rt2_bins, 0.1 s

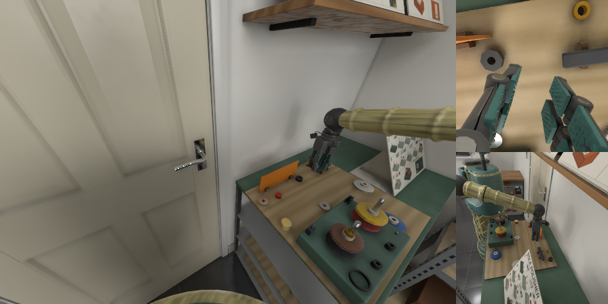R 834 -8 105, -1 0 -100, 61 -79 0, 37. Camera 125 47 561, 70 45 -56, 54 -84 0

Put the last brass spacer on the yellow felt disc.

0 145 134 122 128 129 133 171
